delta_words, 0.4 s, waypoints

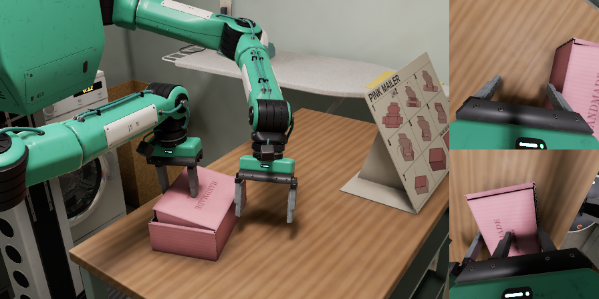R -122 533 890, 5 100 -1, -96 5 29, 56. L 59 574 848, -9 94 -33, -96 1 28, 100. Base. Camera 633, -2 44 90, 100 5 0

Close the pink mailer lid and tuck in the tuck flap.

R right 1 down 23 near 1 tipaway 1 ccw 1 tipleft 5 close 5 L right 2 down 1 near 1 tipaway 0 B500500500
